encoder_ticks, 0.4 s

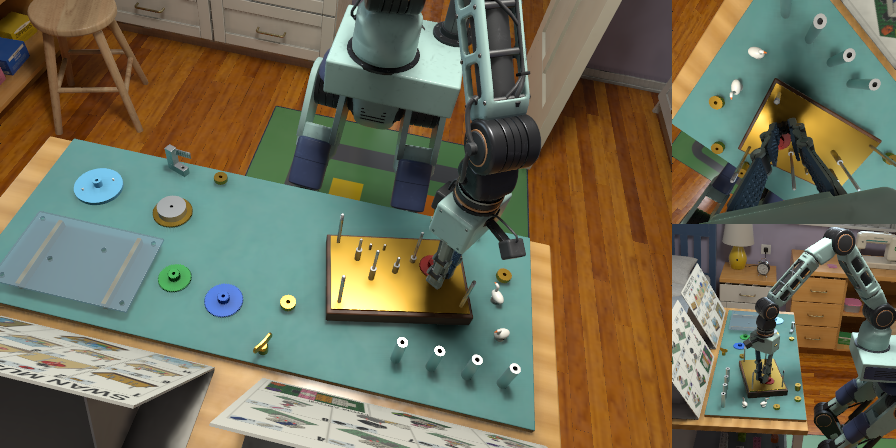R joints -12 32 13 104 -10 45 -28, 481 183 75, 0 0 -100, 85 -53 0, 18. Torso joints 279. Base. Camera 980 57 772, -61 -7 -79, -22 97 9
1913,2417,2198,3229,1933,2562,1731,18,279,0,0,2048

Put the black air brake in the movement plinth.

1912,2419,2197,3229,1932,2560,1732,0,279,0,0,2048
